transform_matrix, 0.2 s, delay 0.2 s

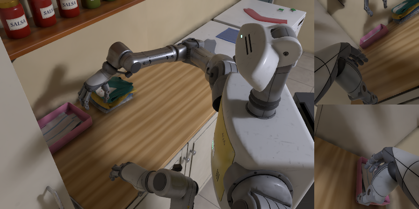R 575 -343 176, 14 8 -99, 79 59 16, 68, tips 12 9 134, 25 93 136, 7 93 136, -12 94 131. L 398 -33 90, 27 -15 -95, -82 48 -31, 88, tips 10 1 134, 25 -103 136, 7 -103 135, -12 -104 131. Base. Camera 267 475 915, 5 -74 -67, -100 -6 0
right matrix: -0.593 0.794 0.137 0.575 0.805 0.588 0.078 -0.343 -0.019 0.156 -0.988 0.176; gripper: 0.068; thumb: 0.012 0.009 0.134; index: 0.025 0.093 0.136; middle: 0.007 0.093 0.136; ring: -0.012 0.094 0.131
left matrix: -0.500 -0.824 0.265 0.398 -0.866 0.476 -0.154 -0.033 0.001 -0.307 -0.952 0.090; gripper: 0.088; thumb: 0.010 0.001 0.134; index: 0.025 -0.103 0.136; middle: 0.007 -0.103 0.135; ring: -0.012 -0.104 0.131
base: 0.000 0.000 0.000

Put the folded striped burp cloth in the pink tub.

right matrix: -0.544 0.828 0.132 0.534 0.839 0.540 0.071 -0.344 -0.012 0.149 -0.989 0.179; gripper: 0.078; thumb: 0.011 0.003 0.134; index: 0.025 0.098 0.136; middle: 0.007 0.097 0.136; ring: -0.012 0.098 0.131
left matrix: -0.500 -0.824 0.266 0.398 -0.866 0.476 -0.153 -0.033 0.000 -0.307 -0.952 0.090; gripper: 0.095; thumb: 0.009 0.004 0.134; index: 0.025 -0.107 0.136; middle: 0.007 -0.107 0.135; ring: -0.012 -0.107 0.131
